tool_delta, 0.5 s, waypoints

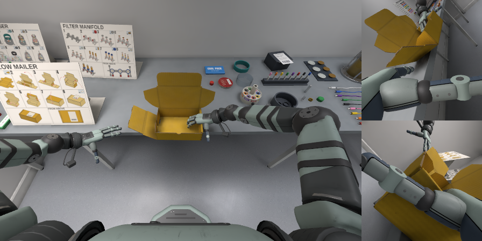R 78 657 413, -29 96 6, -95 -29 14, 68, tips 100 -4 39, 17 77 105, 4 77 105, -10 77 102. L -337 638 319, 22 96 16, -78 27 -57, 81, tips 85 15 66, 22 -114 89, 3 -127 87, -15 -121 83. Base. Head 0 55. Camera 1466, 0 82 57, 100 0 0

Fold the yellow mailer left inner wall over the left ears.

R502496507500501500501t500500500i501500500m500500500r500500500 L492434507500506520500t514490475i501492491m500498499r500500500 B500500500 E500500
